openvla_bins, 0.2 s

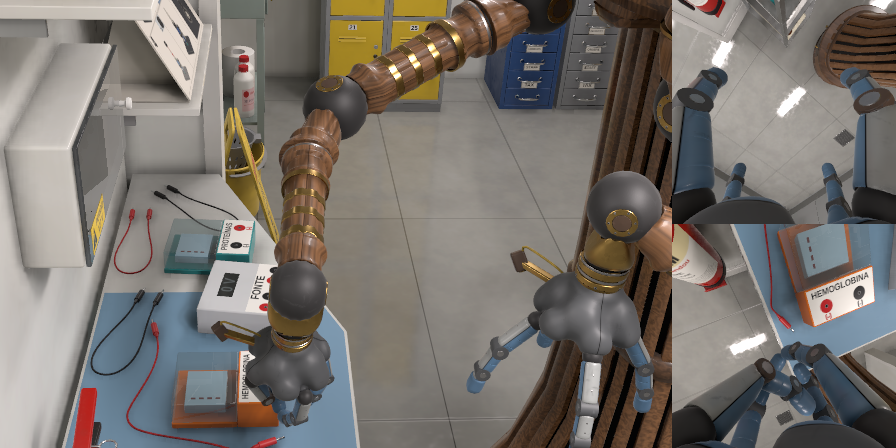R -84 290 1479, -12 71 70, 88 -26 41, 0, tips 0 34 121, 8 0 177, 0 35 179, -9 0 177. L 290 217 1222, -13 84 53, 2 -54 84, 195, tips 0 110 179, 110 0 179, 0 -110 179, -110 0 179. Base. Camera 1127, 3 -85 -52

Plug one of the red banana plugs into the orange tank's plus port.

128 129 127 128 128 128 0 128 128 128 131 128 129 128 132 128 124 128 129 128 129 127 128 128 128 255 128 128 128 128 128 128 128 128 128 128 128 128 128 128 128
